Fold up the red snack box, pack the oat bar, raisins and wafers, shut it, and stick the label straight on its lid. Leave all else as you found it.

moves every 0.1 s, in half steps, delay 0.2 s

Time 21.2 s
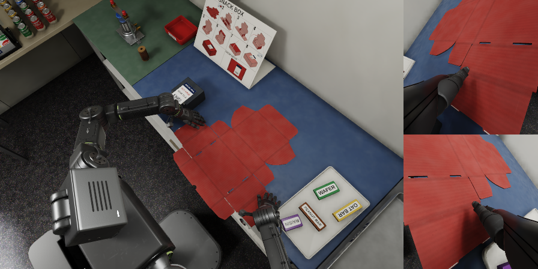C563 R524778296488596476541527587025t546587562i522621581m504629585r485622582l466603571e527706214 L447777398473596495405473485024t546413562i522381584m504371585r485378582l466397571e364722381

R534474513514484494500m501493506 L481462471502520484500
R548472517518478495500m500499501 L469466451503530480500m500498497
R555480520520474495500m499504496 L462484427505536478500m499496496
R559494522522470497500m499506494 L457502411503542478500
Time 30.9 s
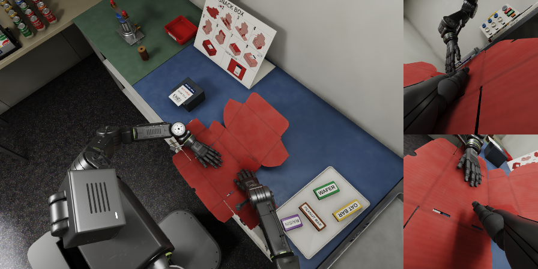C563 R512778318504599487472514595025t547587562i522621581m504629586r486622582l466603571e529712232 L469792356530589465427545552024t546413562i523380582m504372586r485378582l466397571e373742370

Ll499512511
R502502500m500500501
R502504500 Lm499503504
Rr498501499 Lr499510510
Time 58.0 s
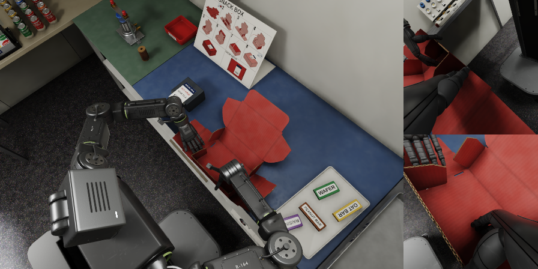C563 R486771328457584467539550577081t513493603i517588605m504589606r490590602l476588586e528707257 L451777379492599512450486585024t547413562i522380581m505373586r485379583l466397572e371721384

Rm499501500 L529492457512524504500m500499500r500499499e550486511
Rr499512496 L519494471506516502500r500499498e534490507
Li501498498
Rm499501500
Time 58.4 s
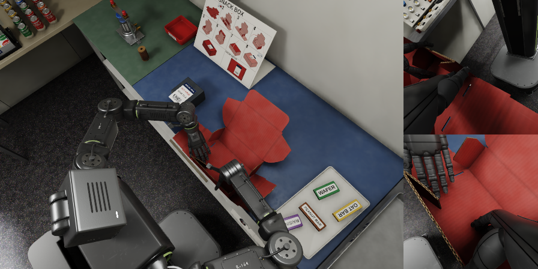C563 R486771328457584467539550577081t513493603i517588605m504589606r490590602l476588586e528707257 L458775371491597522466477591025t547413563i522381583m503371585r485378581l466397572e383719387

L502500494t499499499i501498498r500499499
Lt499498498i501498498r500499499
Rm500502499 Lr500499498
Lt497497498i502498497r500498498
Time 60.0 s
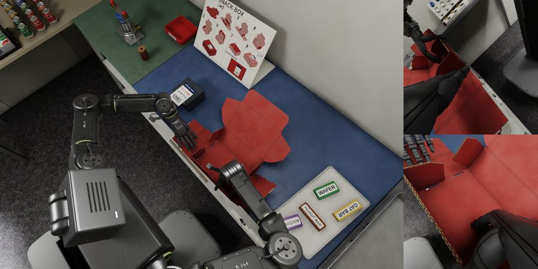C563 R486771328457584468539550577081t513493603i517588605m503590605r489590602l476588586e528707257 L440775384495600506437492577025t547413562i523379581m503371586r485379583l466397572e363709387

L408510507492452498500t501500500r500499498
L410510497492452500500t501500500r500499498
L412510489494452502500r500500499
L421508480494452506500r500500501
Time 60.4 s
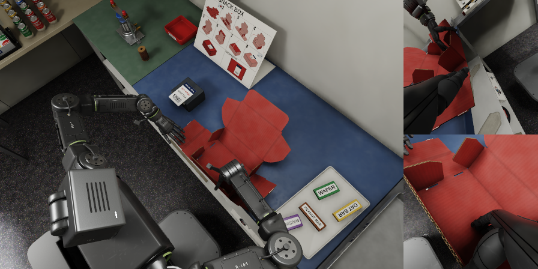C563 R486771328457584468539550577081t513493603i517588605m503590605r490590602l476588586e528707257 L424776387497600499418498557025t547413562i522379581m503371586r485378582l466397572e348699382

L429508468494454512500t501500500
L443514452495456520500r500501501
L462526439497458524500
Rr500513495 L492544430497464522500
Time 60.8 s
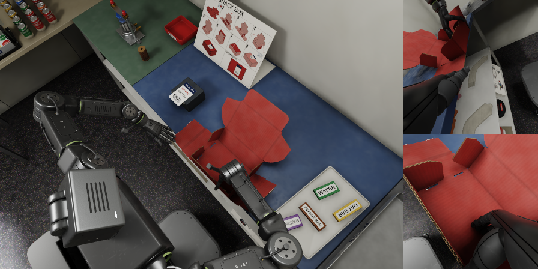C563 R486771328457584467539550577081t513493603i517588605m503590605r490590602l476588586e528707257 L411778383494600495406496533025t548413562i522379581m503371586r485378582l466397572e340687377

L524564427498470512500t499500500
Rm499499501 L558562436498478504500
L583540450
Rr499513495 L585504470500494500500
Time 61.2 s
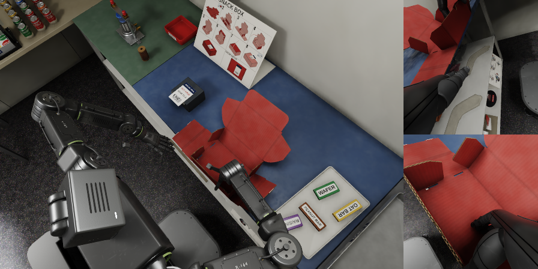C563 R486771328457584468539550577081t513493603i517588605m504590605r490590602l476588586e528707257 L409786372484598491402486513025t547413562i522379581m503371586r485379582l466397572e340687377

L573468482
L548440495502502498500
Rr500513495 L526420507504508492500
L513420518504518486500
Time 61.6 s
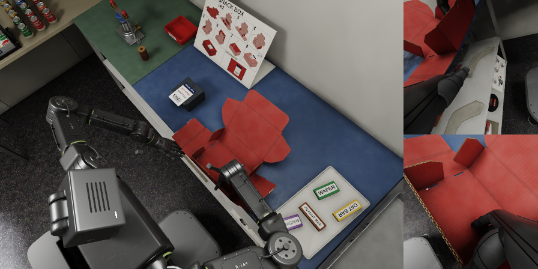C563 R486771328457584468539550577081t513493603i517588605m503590605r489590602l476588586e528707257 L422786367485598490401486509025t547413562i522379581m503371586r485379582l467397572e344699379

Rr500512496 L509432530505528480500
Rm500499500 L513450538503534474500r499498498
L519468543501538472500m499499498
R496516494r500511496 L525480539499540474500
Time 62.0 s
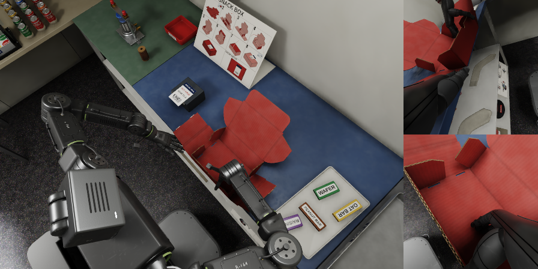C563 R486771328457584468539550577081t513493603i517588605m503590606r489591602l476588586e528707257 L424774370491599494402493520024t547413562i522379581m504373588r485379582l466397572e343693379

L529486537499542474500
Rm500501500 L537488533497544476500m500496495r500501501
Rr499510496 L549488527497544478500
L569494520495544482500m500495494
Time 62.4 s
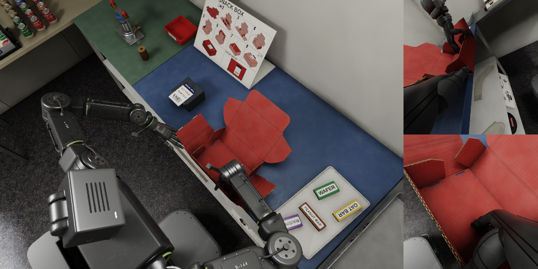C563 R486771328457584468539550577081t513493603i517588605m503589606r490591602l476588586e528707257 L428771376504600494409506542023t547413562i522379581m504374589r485378581l466397572e343693379

L588500515494542486500
Rr499508497 L586508510496534492500m499495494
L570512506498524496500
Rr499507497 L544510503500514500500m498497497
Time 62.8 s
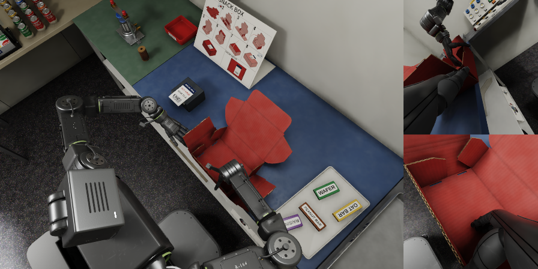C563 R486771328457584468539550577081t513493603i517588605m503590606r490593601l476588586e528707257 L440770380512599488424517563025t547413562i523379581m505371585r485379582l466397572e351703382

Lm497501501
Rr499507498
Lm496501501
Rr499506499
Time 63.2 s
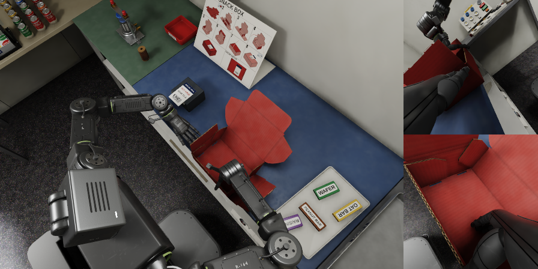C563 R486771329457584468539550577081t513493603i517588605m503589605r490592601l476588586e528707257 L447771380513598486430519569027t547413562i522379581m506367580r485379582l466397572e359711384

Lm495502503
Rr498505499
Lm495502504
Lm494503504
Rt499501501r498504499 Lm494504506
Lm494506508
L500498504m494507508
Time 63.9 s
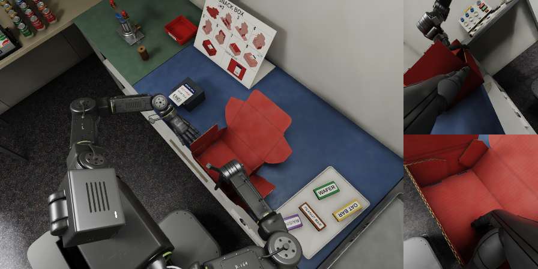C563 R486771329457584468539550578081t513493603i517588605m503590606r490592602l476588586e528707257 L447771380513598486430519569027t547413562i522379581m505368581r485379582l466397572e360712384

Rt499502500r499503499 L496488512500496502500m494507508
L483472528500492500500m494508509
L465450545498488498500m494508507
Rr498502500 L446430554496482498500m496500499
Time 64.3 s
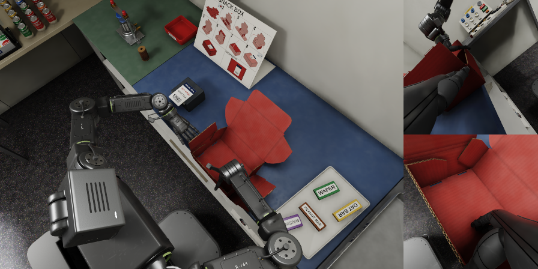C563 R486771329457584468539550578081t513493603i517588605m503590606r490592601l476588586e528707257 L446770381514598486430520569024t547413562i522379581m504373588r485379582l466397572e359711384

L430414552494474500500m502495494
L449414535490472500500m504492492
Rm500502499 L494422512486474498500m504494493
Rr498502500 L546448489480482495500
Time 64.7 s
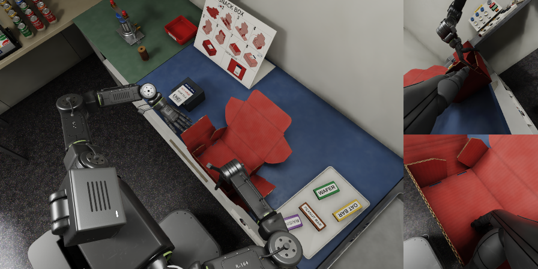C563 R486771329457584467539550578081t513493603i517588605m503589606r490591601l476588586e528707257 L438758390516598485423522560022t547413562i522380582m500377592r485379582l466397572e352703383

L593482479480490491500m501497497e551546519
Rm500499500r499501501 L619514475482496489500e579572524
L633534474486500488500e597582523
Rr498501501 L633546472490500488500m501500499
